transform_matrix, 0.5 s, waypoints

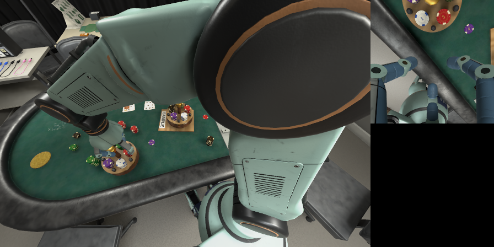R 310 315 1038, 0 0 -100, 22 -97 0, 52, tips 0 -34 146, 29 17 146, -29 18 147. Base. Camera 39 179 1477, 51 -25 -83, -44 -90 0
matrix: 0.975 0.224 0.001 0.310 0.224 -0.975 -0.001 0.315 0.001 0.001 -1.000 1.038; gripper: 0.052; thumb: 0.000 -0.034 0.146; index: 0.029 0.017 0.146; middle: -0.029 0.018 0.147
base: 0.000 0.000 0.000

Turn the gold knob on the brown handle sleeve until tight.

done
